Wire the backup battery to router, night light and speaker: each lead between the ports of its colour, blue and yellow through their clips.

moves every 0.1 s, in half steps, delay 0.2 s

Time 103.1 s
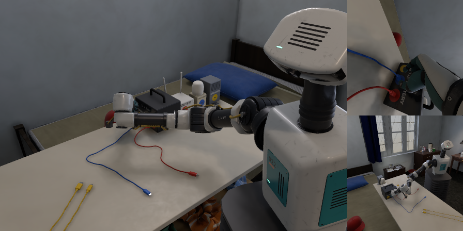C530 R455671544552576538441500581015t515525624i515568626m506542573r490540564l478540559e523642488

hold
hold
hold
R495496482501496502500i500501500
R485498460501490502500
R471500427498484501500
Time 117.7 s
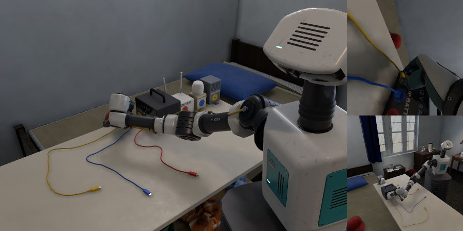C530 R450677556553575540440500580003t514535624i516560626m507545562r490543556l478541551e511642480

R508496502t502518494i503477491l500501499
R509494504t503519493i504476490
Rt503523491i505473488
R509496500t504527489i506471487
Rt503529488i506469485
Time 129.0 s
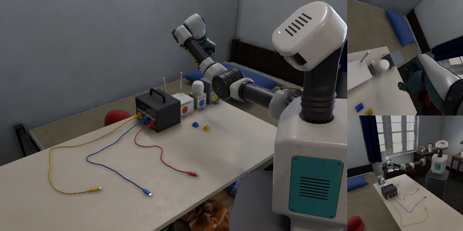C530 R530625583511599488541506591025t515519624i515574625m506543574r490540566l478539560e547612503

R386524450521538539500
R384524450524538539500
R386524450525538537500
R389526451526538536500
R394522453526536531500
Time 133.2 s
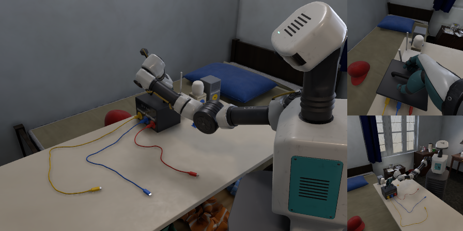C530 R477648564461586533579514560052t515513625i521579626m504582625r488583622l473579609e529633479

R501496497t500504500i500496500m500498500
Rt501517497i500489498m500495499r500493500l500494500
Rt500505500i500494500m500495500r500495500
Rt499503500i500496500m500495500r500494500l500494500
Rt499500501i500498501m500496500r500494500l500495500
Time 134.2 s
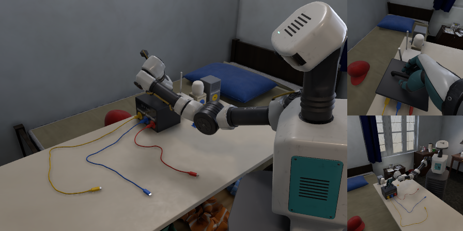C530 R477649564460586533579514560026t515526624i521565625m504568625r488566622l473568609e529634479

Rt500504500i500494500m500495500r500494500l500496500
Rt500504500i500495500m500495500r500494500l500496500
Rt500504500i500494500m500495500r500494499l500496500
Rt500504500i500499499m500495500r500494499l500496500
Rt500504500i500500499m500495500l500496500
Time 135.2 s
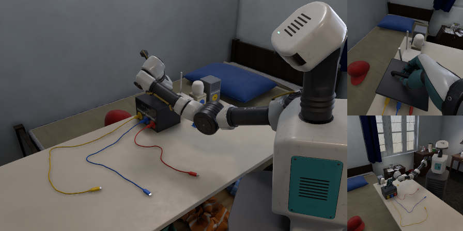C530 R477649564461586533579514560007t515533625i521558626m504553625r488551621l472555609e529634479

Rt508546469i498472485m501489493l501498499
R505492497501500502500t507543471m501491495l501497499
Ri497470484r500499500
R509486500t507540474
hold
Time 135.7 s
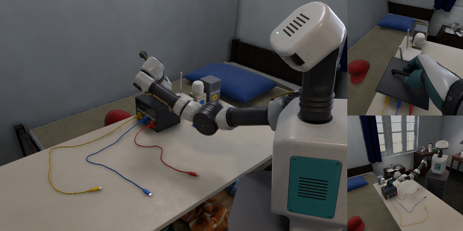C530 R476651563460586532579514560000t516543622i521556625m505548622r488551621l473553609e529634479

Rt506540473
R509484500
R509482500
R508480498501500502500
R509474495503492501500m499494497l498498500
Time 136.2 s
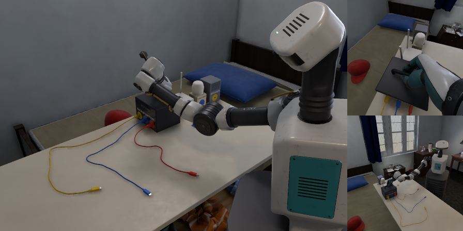C530 R476651564460586532578514560000t516542622i521556625m506548622r488550621l474552609e529635479

R510470490503484501500
R508468482503474501500
R506466474504466503500t507541471i498471484m500492495l501499500
R503466469504462503500
R503466469504462503500
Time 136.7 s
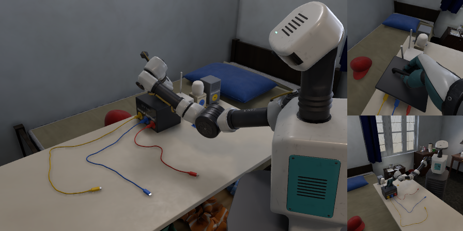C530 R476650563458586528574514566000t516543622i521557626m505548622r488550621l472551609e532638479

R503466471504462503500
R501466472504460503500t506537473m502495497
R503466471504460503500
R505466472504462503500
R506466474505462504500
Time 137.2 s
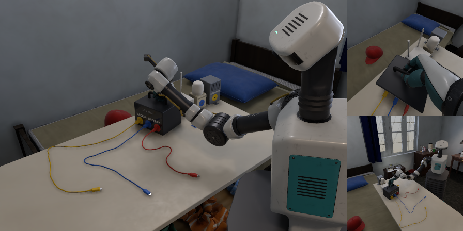C530 R476650555451586511545515588000t517546621i520560626m503546622r488550621l473550609e540647480

R506466474505462504500
R508468473504460503500
R508470473503460501500
R510470472503462501500
R513470470504462503500
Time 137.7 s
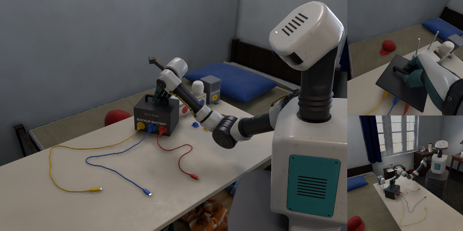C530 R476650548449586494514515598000t517546621i520560626m504547622r488550621l473550609e548652483

R515468469502462504500
R515470469502460504500
R518472470503462501500
R520472471504462503500
R521470472502460504500
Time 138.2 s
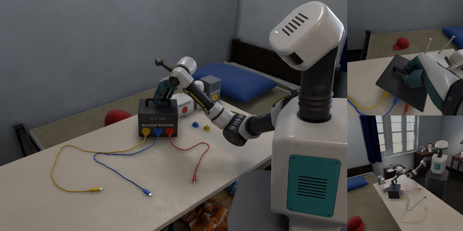C530 R478650540453586477481515597000t517546621i520560626m504548622r488550621l473551609e559653489

R522472474501460502500
R526472477501462502500
R526472477502462504500
R526472477504462503500
R522474474504460503500
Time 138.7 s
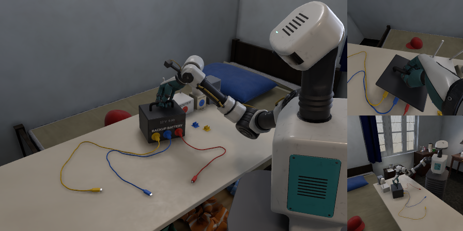C530 R483650534464585463450516585000t517546621i520560626m504548622r488550621l473551609e573650496

R515476469502462504500
R509476466502462504500
R501478465501466502500
R499478469501470502500
R499480478501480502500
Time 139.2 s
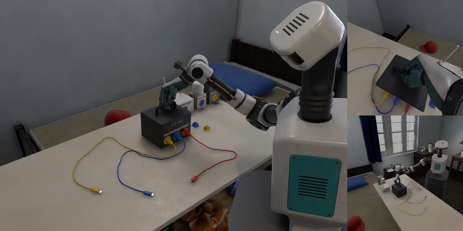C530 R488650526477585453424515564000t517546621i520560626m504548622r488550621l473551609e582645501

R500478488502490504500
hold
R504476498501498502500
hold
hold
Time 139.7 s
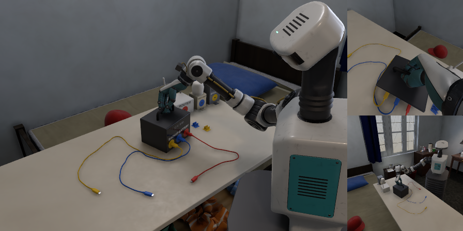C530 R488650522485585450415515551000t517546621i520560626m504548622r488550621l474551609e580645500

hold
R503480501
R503482501
R503486501
R503486501
hold
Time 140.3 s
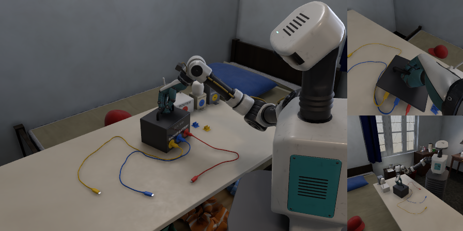C530 R488650521485585450415515551000t517546621i520560626m505547622r488550621l474551609e580645500

R504486503
hold
R504486503
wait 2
R503496496
hold
Rt505538472i498467484m500492496r500498500l499498499
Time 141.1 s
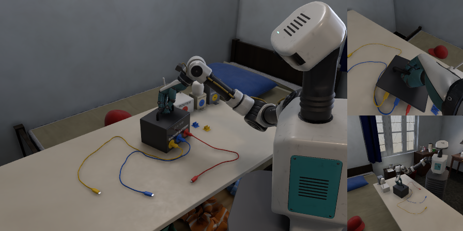C530 R488651521485586450415514551000t517546621i521560626m505547622r488550621l474551609e580645500

hold
R501496497
Rr499501501
hold
hold
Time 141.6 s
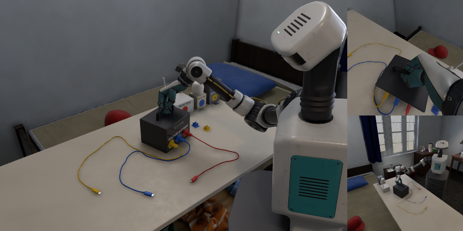C530 R488651521485586451415514551000t519547621i522558626m507546622r488547621l475549608e580646500

hold
R503496496500500500500
hold
Rm498493496
Rt505537472m498494497
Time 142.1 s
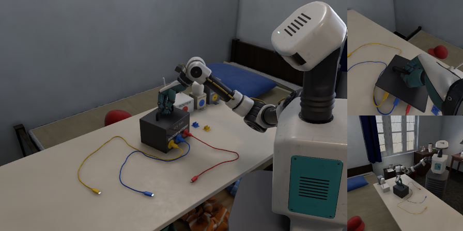C530 R487651521485586451415514551000t518547621i522558626m507546622r488546621l475549608e579646500

Rt503524485i498480492m497495497r500502501l499500500
R504496498t501503498i500496499m499500500r500501500l499500500
Rt501497500i501501500m502504501r500502500l500502500
Rt501495500i501503500m503506502r500504500l500503500
Rt500491501i500506499m503510502r500512501l498510500
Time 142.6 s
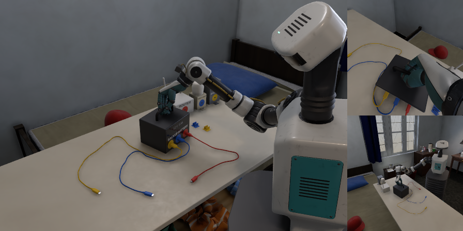C530 R487651521485586451415514551000t519546621i521560627m504545621r488547621l475550608e579646500

Rt497484503i499507499m501514502r500516501l499511500
Rt496487503i499506498m500514502r499514501l499509501
Ri500501499m498510501r500512501l499509501
Rt498497501i500498500m499505501r500510501
Rm498502501r500509501
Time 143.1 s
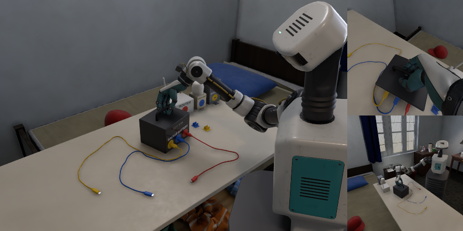C530 R488651521485586451415514551020t516531623i521568625m507562624r488561620l474563609e579646500

R502492499t500494501i500503501m499506501r500513501l500506500
R503474501498500501500i500504500m499505500r499513501
R504452503r499510501
R504436500r500498501
R504436498r500494500
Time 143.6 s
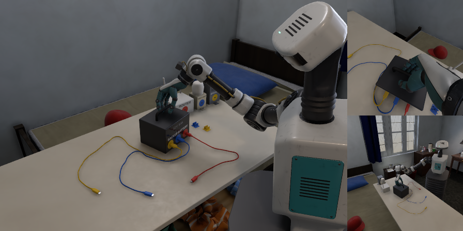C530 R488648522484585450415514551031t515524625i521570626m504570625r488576621l473572609e579645500

R501446497
R501462497r500497500
R501480497
hold
hold
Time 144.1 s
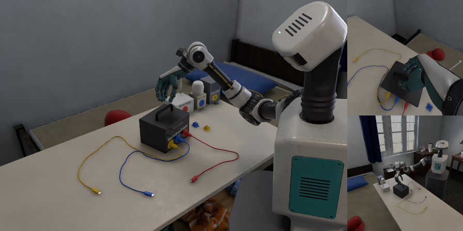C530 R488636522484585450415514551032t515523625i521570625m504570625r487571622l473572609e575640503

hold
hold
hold
R499496498
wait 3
Ri500501500
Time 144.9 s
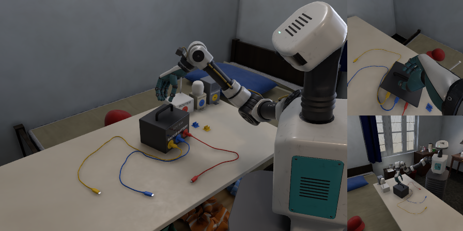C530 R488636522484585450415514551032t515523625i521570625m504570625r487571622l473572609e574640503

Rt500494501i499508502m500494497r500497498
Rt499482502i497521502m500482482r501482489l502490497
Rt500471500i495529499m501474462r502471470l504475485
Rt500472497i495525496m502481460r502474455l506467464
Rt501482496m501493470r502489459l504479456
Ri499506498m501498488r501498479l501493471
Rm500500495l500500489
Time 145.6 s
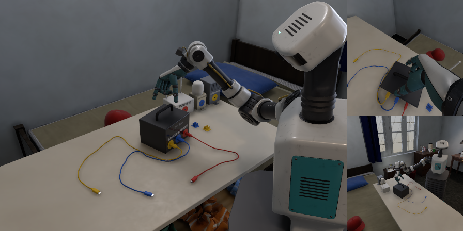C530 R488636522484585450415514551065t515493625i516602625m506543584r490539582l479540583e574640503

Rm500501498r500500498l501500498
Rm500501498r500500496l500501496
R503496496t500510502i500490502l500501497
R510496485t500518502i500482502r500500498
R521496472
R538496452t500511500i500489500
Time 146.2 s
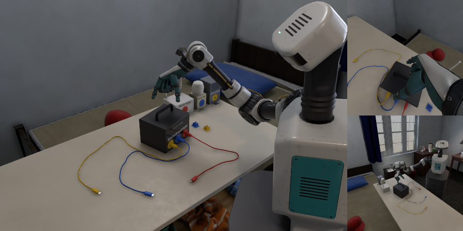C530 R488636522484585450415514551069t516490623i515603624m506544575r490540566l479539560e574640503

R548494437t499511500i499489500
R544496439t499513500i499489500
R531496456t500512500i500489500
R514496476t500509500i500489500
Rt500508500i500494500
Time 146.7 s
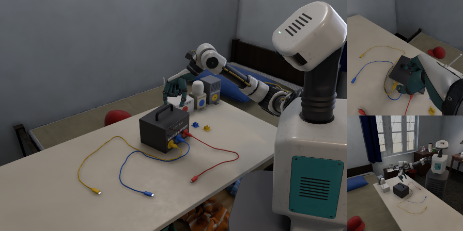C530 R497636511484586451415514551034t515513625i515580626m506544574r490540566l479539560e595631508

Rt500502500i500495500
hold
Rt501506498i501491498m500500499r500501499l500500499
Rt500503500i500499500m500501500r500501500 B500501499
Ri500501500m500500501 B501506497
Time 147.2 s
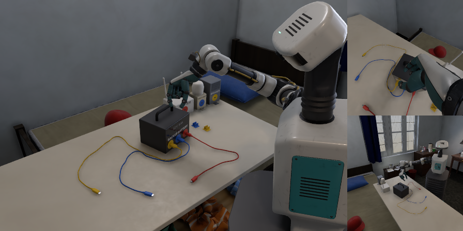C530 R499636508485585450415514551019t515522625i515570626m506543574r490540566l479539560e601626509

Rm500500501r500500501 B503512495
R496496493t500499500l500500501 B504519492
B505526489
B507532486
B509537483
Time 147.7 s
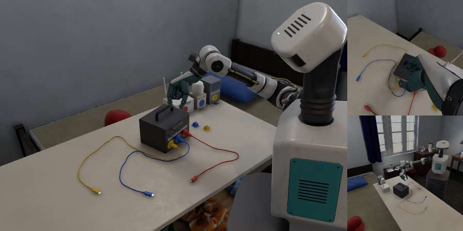C530 R498636506484585450416514552016t515525625i515568625m506544575r490540566l479539559e599626504

B510542481
B510547479
B511551477
B513556475
B514560473
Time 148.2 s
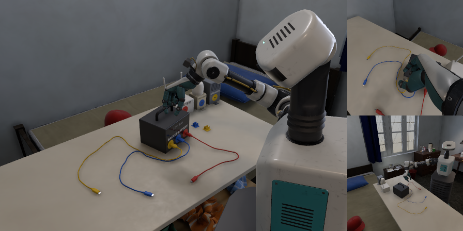C530 R493636493480585452419514557017t515525624i515568625m506544575r490540566l478539560e594627485

B514562472
B515565471
B516567470
B517570469
B516569470
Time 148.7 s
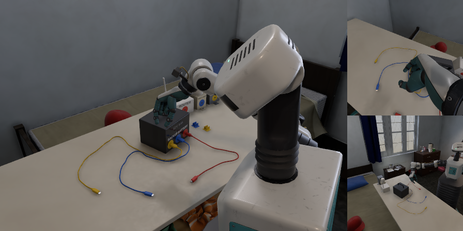C530 R485635474475585454426514566017t515525624i515568625m506544575r490540566l478539560e585626456

B516569469
B516569468
B516569469
B516566471
B515564471
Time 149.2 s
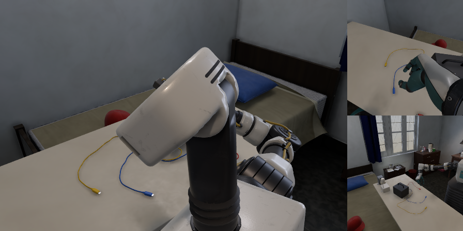C530 R472636453470585457434514574017t515525624i515568625m506544575r490540566l478539560e569626423

B514561472
B514560473
B513555476
B511550478
B510546480
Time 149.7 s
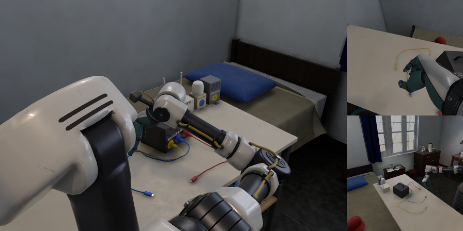C530 R459636436466585461443514581017t515525624i515568625m506544575r490540566l478539560e552626395

B509541482
B508535484
B507529486
B505522490
B503517493
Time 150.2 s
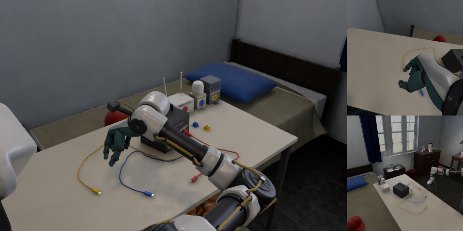C530 R448636425463585463449514585017t515525624i515568625m506544575r490540566l478539560e538626377

B502510495
hold
hold
hold
hold
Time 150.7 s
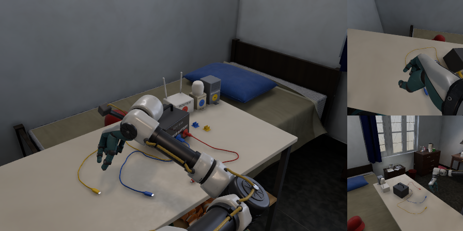C530 R444635422462585465451514586017t515525624i515568625m506544575r490540566l478539560e533626372

hold
R498506508503506496500
R502520524507514492500
R507538546513526482500
R510552560517536473500
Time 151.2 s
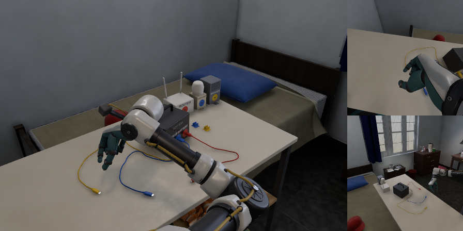C530 R445636423462586466452514587017t515525624i515568625m506544575r490540566l478539560e532628372

R512558560518540465500
R515556549516538462500
R522552536513536457500
R528552526510534451500
R532550517507532446500
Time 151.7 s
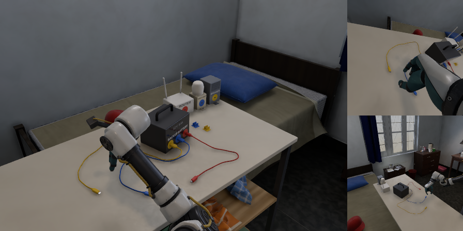C530 R448650438476596486482509598017t515525624i515568625m506544575r490540566l478539560e504653372

R539550508504532441500
R541548500500530438500
R545546496496530438500
R545544494492528440500
R545542491489526442500
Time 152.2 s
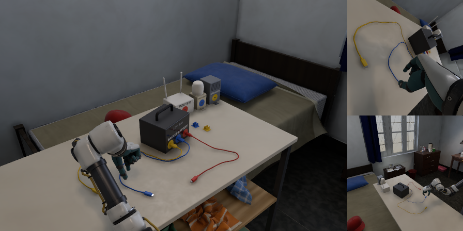C530 R458664442519598493514505599017t515525624i515568625m506544575r490540566l478539560e475662365

R540536490488522449500
R530526493491516462500
R518514495495510478500
hold
R503498496501502497500
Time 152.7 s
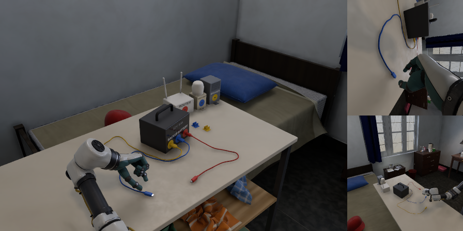C530 R470673441557579477536501593017t515525624i515568625m506544575r490540566l478539560e466663362

R501496497
hold
hold
R497504499498500496500t500503499i500497499m500500499l500500499
R498514501496500493500t501509498i501492498m500500498r500500498l500500498
